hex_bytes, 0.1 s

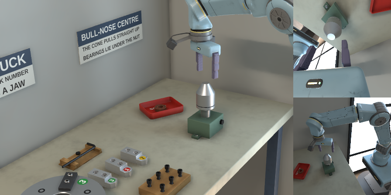R 143 476 1334, 0 100 -1, -44 1 90, 72. Camera 680, -2 39 92, 100 5 0

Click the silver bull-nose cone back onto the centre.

79670876D800800800000
